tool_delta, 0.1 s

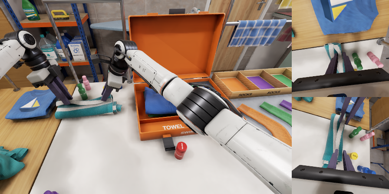R -189 405 456, -48 87 10, -12 -18 98, 20. L -349 408 434, 22 98 -4, -10 6 99, 22. Base. Head -5 42. Camera 1268, 0 67 74, 100 0 0

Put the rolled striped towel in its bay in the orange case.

R501504498497500499500 L500505499497500501500 B500500500
